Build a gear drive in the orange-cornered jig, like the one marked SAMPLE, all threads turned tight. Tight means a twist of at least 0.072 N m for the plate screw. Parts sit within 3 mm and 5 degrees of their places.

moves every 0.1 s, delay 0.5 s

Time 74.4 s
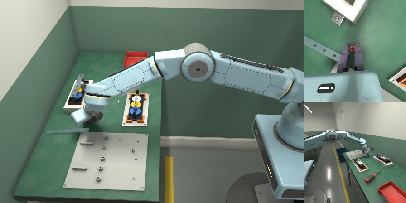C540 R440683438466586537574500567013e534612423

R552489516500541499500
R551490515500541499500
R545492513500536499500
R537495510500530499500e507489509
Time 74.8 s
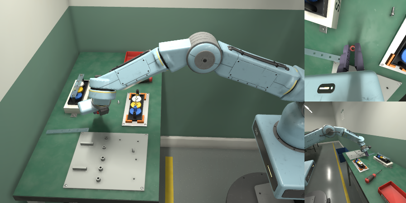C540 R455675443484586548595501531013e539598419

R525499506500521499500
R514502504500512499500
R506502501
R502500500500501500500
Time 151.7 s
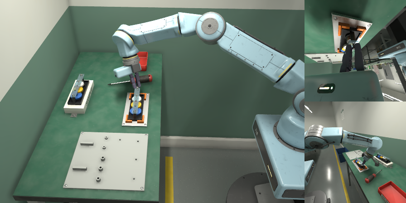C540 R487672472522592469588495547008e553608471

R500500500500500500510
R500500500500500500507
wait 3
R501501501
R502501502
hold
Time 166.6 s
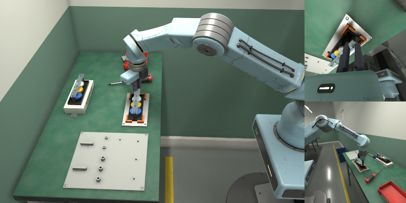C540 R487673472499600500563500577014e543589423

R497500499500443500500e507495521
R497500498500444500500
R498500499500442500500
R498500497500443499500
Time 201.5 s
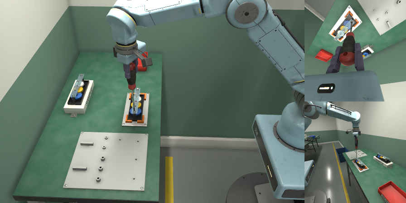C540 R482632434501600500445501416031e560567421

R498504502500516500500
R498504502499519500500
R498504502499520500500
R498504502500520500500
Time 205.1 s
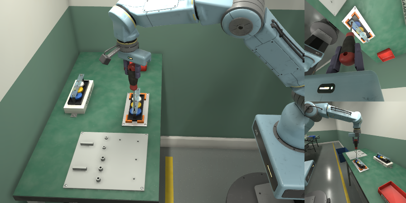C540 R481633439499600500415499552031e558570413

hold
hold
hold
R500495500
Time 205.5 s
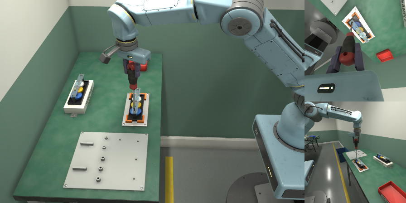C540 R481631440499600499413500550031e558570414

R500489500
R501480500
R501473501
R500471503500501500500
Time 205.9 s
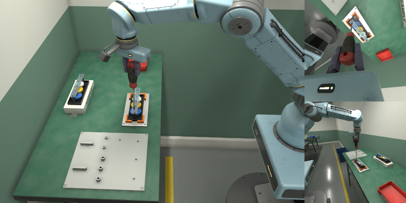C540 R481631440499600499413500550031e558570414

R499475506498503501500
R500489514495506503500
R500503524493509505500
R500516533491513507500
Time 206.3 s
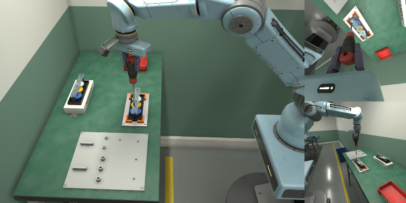C540 R481624439499600499413500550031e558569414

R499525537489515509500
R499528540489516511500
R499528541489516511500
R499528542490516512500
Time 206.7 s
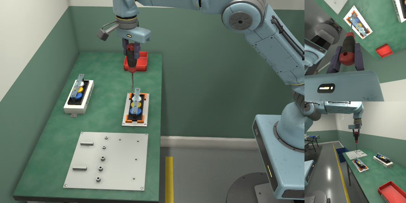C540 R481616444496600494417500556031e559568418

R498528542491516512500
R499527541492516513500
R499528543492517514500
R499528543493517514500
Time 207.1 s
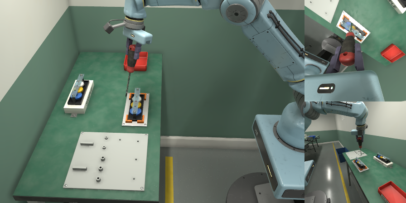C540 R481629463477595480434500575031e561568430

R498528543494516514500
R499525540496515514500
R499523537497514512500
R499517528498510509500
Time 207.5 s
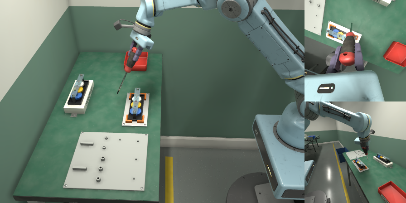C540 R480639479456587477452499588031e561570439

R500512518499506506500
R500505507499503504500
hold
hold
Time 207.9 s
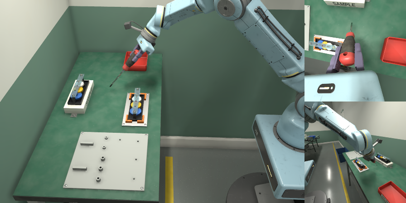C540 R480652499433573485476499597031e562576454

hold
hold
R500502500
R500505500
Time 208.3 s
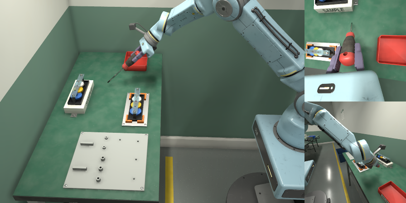C540 R480655504428568488482499598031e563578458

R499507500
R500507500
R506511501
R512515502
R514517503500500499500
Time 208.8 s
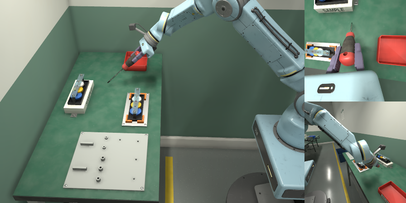C540 R480656503428568487482499598031e563579458

R513519503
R512521502501500497500
R511522502
R509522502
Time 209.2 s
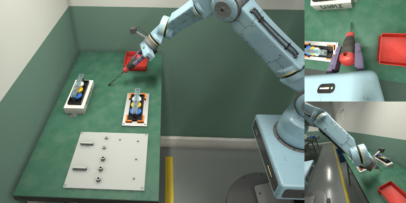C540 R482660504427567487482499598031e563580460

R508522502501501497500
R507523501
R505522501500500498500
R504523501
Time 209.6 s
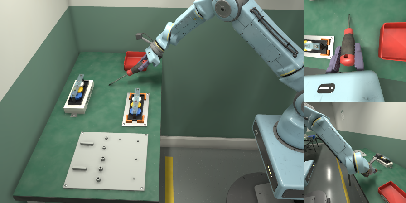C540 R487669505428568487482499598032e564582463

R503521500
R502513500501500498500
R501506500
hold
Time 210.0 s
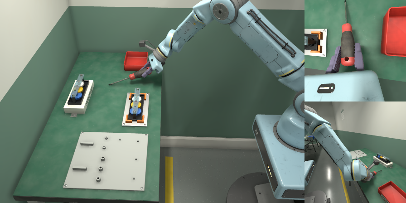C540 R490678505429569488482499598032e563586466

hold
R500501500500500498510
R500501500500500498508
hold
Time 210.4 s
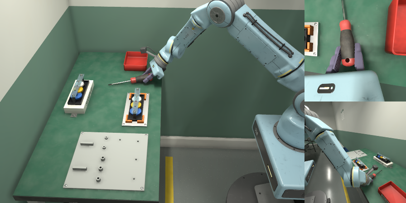C540 R491683506429569488482499598031e562589468

hold
hold
R500499501
R500499502
hold
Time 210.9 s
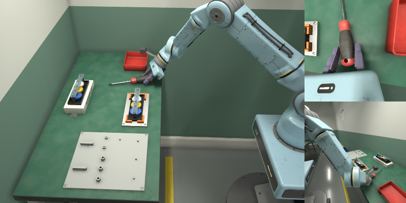C540 R491684506430570487482499598039e561589468

hold
hold
R502498500
R505494501
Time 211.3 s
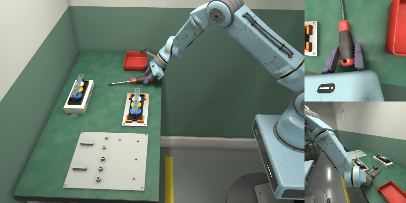C540 R491683506430571488482499598039e561589468

R508488501
R510482502
R509476502
R507472501500500500533
R505473500
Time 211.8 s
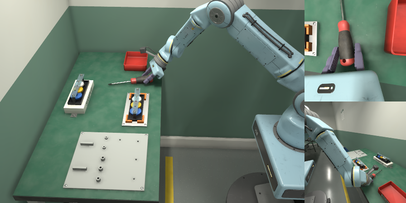C540 R491683506430571488482499598039e561589468

R504475501
R503481501
R501488500
R500495500
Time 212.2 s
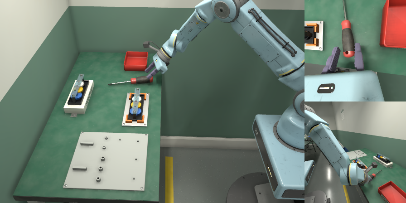C540 R495674507430571488482499598039e566580466

hold
R500500500
hold
hold
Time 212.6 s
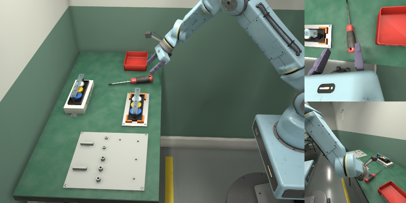C540 R497664507430571488482499598072e569575463

hold
hold
hold
hold
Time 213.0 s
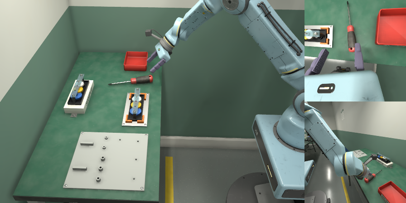C540 R497664507430571488482499598072e569575463

hold
hold
hold
hold
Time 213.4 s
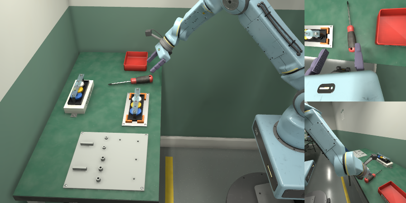C540 R497664507430571488482499598072e569575463

hold
hold
hold
hold
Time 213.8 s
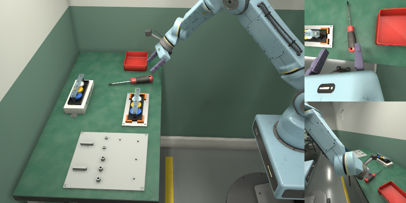C540 R497664507430571488482499598072e569575463

done
